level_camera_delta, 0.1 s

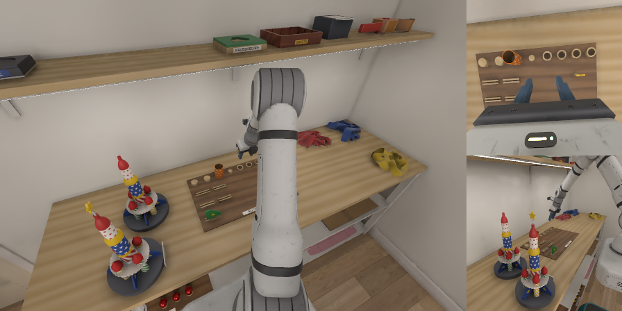R 60 622 712, -14 94 31, 92 0 40, 48. Camera 1586, 0 66 75, 100 0 0

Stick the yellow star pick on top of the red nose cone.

R545521520500500500500
